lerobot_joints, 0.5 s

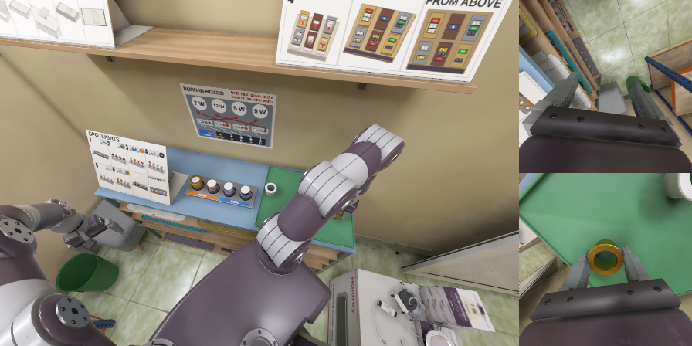R joints 95 40 31 93 0 17 -19, 30 -560 40, 0 1 -100, 97 24 0, 59. L joints 5 45 17 76 0 43 -5, 536 228 130, 0 0 -100, 0 100 0, 94. Torso joints 749. Base. Head -42 53. Camera -3 -51 817, 45 -41 -80, -67 -74 0
{"right_j1.pos": 94.9, "right_j2.pos": 40.0, "right_j3.pos": 30.6, "right_j4.pos": 92.9, "right_j5.pos": 0.3, "right_j6.pos": 17.1, "right_j7.pos": -18.8, "right_grip.pos": 63, "left_j1.pos": 4.8, "left_j2.pos": 45.1, "left_j3.pos": 16.6, "left_j4.pos": 75.8, "left_j5.pos": -0.1, "left_j6.pos": 42.6, "left_j7.pos": -4.7, "left_grip.pos": 100, "t1.pos": 749.2, "forward.pos": 0.0, "left.pos": 0.0, "turn_left.pos": 0.0, "pan.pos": -42.3, "tilt.pos": 52.8}

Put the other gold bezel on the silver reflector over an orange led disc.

{"right_j1.pos": 93.2, "right_j2.pos": 31.3, "right_j3.pos": 29.8, "right_j4.pos": 99.0, "right_j5.pos": 0.5, "right_j6.pos": 20.2, "right_j7.pos": -24.1, "right_grip.pos": 54, "left_j1.pos": 4.9, "left_j2.pos": 45.2, "left_j3.pos": 16.5, "left_j4.pos": 75.7, "left_j5.pos": 0.0, "left_j6.pos": 42.6, "left_j7.pos": -4.8, "left_grip.pos": 100, "t1.pos": 749.1, "forward.pos": 0.1, "left.pos": 0.0, "turn_left.pos": 0.0, "pan.pos": -42.1, "tilt.pos": 52.7}
